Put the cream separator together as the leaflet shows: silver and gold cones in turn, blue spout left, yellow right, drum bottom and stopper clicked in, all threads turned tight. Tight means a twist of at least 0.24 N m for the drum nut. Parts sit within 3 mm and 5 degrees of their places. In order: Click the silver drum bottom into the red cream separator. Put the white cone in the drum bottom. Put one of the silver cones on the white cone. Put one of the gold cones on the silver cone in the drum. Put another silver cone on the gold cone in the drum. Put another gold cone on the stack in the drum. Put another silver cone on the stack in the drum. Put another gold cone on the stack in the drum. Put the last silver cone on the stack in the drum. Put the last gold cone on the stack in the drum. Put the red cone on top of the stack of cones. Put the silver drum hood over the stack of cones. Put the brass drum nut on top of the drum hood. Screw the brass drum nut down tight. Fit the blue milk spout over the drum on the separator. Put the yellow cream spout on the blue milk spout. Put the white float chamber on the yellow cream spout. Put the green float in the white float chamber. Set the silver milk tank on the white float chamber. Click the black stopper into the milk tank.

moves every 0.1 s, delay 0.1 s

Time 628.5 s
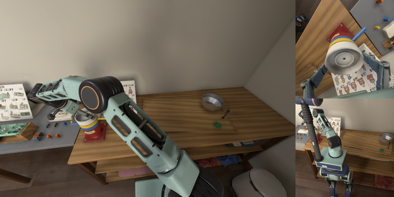C543 R394636361515593535408500539124e463548309

hold
hold
R500501500499500499514
hold
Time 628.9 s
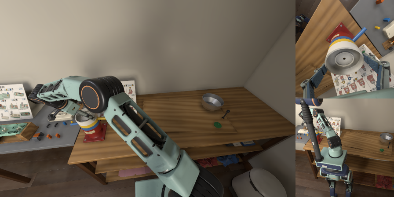C543 R393636361515593534408500539124e463548309

R500501500500500500500
hold
hold
hold
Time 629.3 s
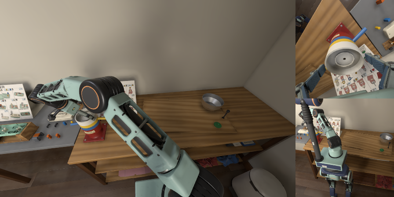C543 R394637361515593534408500539138e463548309

R502488500
R507475500
R521467501499500500500
R536468502498500500460
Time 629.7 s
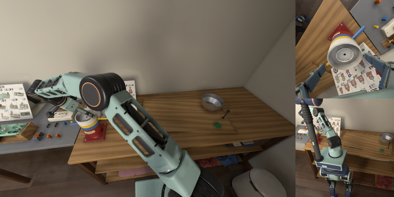C543 R398628361514593534408500539138e468541309

R548476504498500501460
R555487503497500501460
R556497503497500500460
R556503503497501500460e540475497
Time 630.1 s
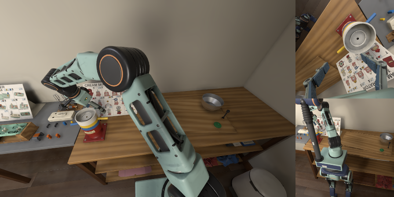C543 R420621363512594532408499539103e486525307

R557507503497501500460
R556509504497500501460
R555511503497500501460
R556512503497500500470
